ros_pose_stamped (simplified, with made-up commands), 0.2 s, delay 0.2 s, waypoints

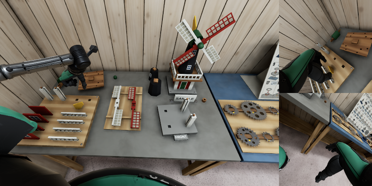R 115 -449 797, 1 1 -100, 100 0 1, 96, tips 15 -12 123, 21 106 124, 4 106 125, -13 107 122, -28 104 102. L 399 438 1013, 0 0 -100, -5 -100 0, 25, tips 15 -19 124, 15 -75 125, 6 -43 74, -10 -41 66, -21 -39 59. Base. Head 17 49. Camera 79 23 1454, 62 19 -76, 30 -96 0
right_pose: {position: {x: 0.1152, y: -0.4487, z: 0.7965}, orientation: {x: -0.706, y: -0.708, z: -0.007, w: 0.000}}
right_gripper: {position: 0.0960}
right_thumb: {thumb_x: 0.0150, thumb_y: -0.0121, thumb_z: 0.1230}
right_index: {index_x: 0.0211, index_y: 0.1057, index_z: 0.1242}
right_middle: {middle_x: 0.0040, middle_y: 0.1064, middle_z: 0.1253}
right_ring: {ring_x: -0.0125, ring_y: 0.1068, ring_z: 0.1216}
right_little: {little_x: -0.0281, little_y: 0.1044, little_z: 0.1022}
left_pose: {position: {x: 0.3985, y: 0.4385, z: 1.0129}, orientation: {x: 1.000, y: -0.023, z: 0.000, w: 0.000}}
left_gripper: {position: 0.0252}
left_thumb: {thumb_x: 0.0155, thumb_y: -0.0188, thumb_z: 0.1241}
left_index: {index_x: 0.0153, index_y: -0.0746, index_z: 0.1250}
left_middle: {middle_x: 0.0064, middle_y: -0.0435, middle_z: 0.0742}
left_ring: {ring_x: -0.0097, ring_y: -0.0406, ring_z: 0.0662}
left_little: {little_x: -0.0214, little_y: -0.0388, little_z: 0.0594}
base: {forward: 0.0000, left: 0.0000, turn_left: 0.000}
head: {pan: 0.300, tilt: 0.852}

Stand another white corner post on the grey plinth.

right_pose: {position: {x: 0.1149, y: -0.4489, z: 0.7969}, orientation: {x: -0.705, y: -0.709, z: -0.005, w: 0.001}}
right_thumb: {thumb_x: 0.0149, thumb_y: -0.0120, thumb_z: 0.1231}
right_index: {index_x: 0.0211, index_y: 0.1056, index_z: 0.1243}
right_middle: {middle_x: 0.0039, middle_y: 0.1063, middle_z: 0.1253}
right_ring: {ring_x: -0.0126, ring_y: 0.1067, ring_z: 0.1216}
right_little: {little_x: -0.0282, little_y: 0.1043, little_z: 0.1022}
left_pose: {position: {x: 0.3917, y: 0.5430, z: 1.0019}, orientation: {x: 0.996, y: 0.084, z: 0.003, w: -0.003}}
left_thumb: {thumb_x: 0.0155, thumb_y: -0.0186, thumb_z: 0.1241}
left_middle: {middle_x: 0.0063, middle_y: -0.0437, middle_z: 0.0729}
left_ring: {ring_x: -0.0098, ring_y: -0.0405, ring_z: 0.0655}
left_little: {little_x: -0.0209, little_y: -0.0389, little_z: 0.0588}
base: {forward: 0.0000, left: 0.0002, turn_left: -0.001}
head: {pan: 0.298, tilt: 0.850}
